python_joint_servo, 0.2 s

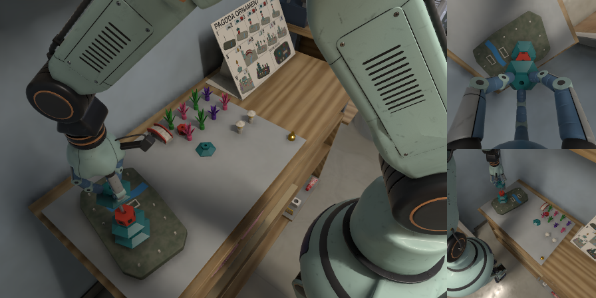R joints -28 29 100 -5 45 -79, 464 240 1012, 6 0 -100, -35 94 -2, 29, tips 0 -22 146, 20 11 146, -19 11 147. Torso joints 322. Base. Camera 73 374 1516, 40 -52 -75, -79 -61 0
arm.servo_j([-0.493, 0.502, 1.744, -0.086, 0.780, -1.374])
arm.gripper.move(0.029)
arm.move_thumb(0.000, -0.022, 0.146)
arm.move_index(0.020, 0.011, 0.146)
arm.move_middle(-0.019, 0.011, 0.147)
torso.move(0.322)
base.move(0.000, 0.000, 0.000)

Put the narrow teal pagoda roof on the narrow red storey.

arm.servo_j([-0.492, 0.512, 1.750, -0.087, 0.764, -1.373])
arm.gripper.move(0.013)
arm.move_thumb(0.000, -0.016, 0.144)
arm.move_index(0.012, 0.007, 0.143)
arm.move_middle(-0.011, 0.006, 0.142)
